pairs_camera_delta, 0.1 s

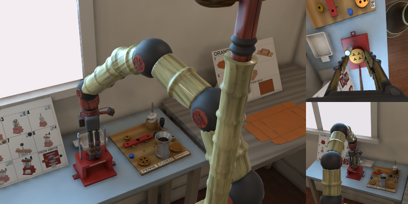R -241 187 1508, -2 84 55, 34 52 -78, 55. Camera 1118, 3 -83 -55

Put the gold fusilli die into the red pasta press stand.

position x=-2 y=+2 z=+2 grip=-10
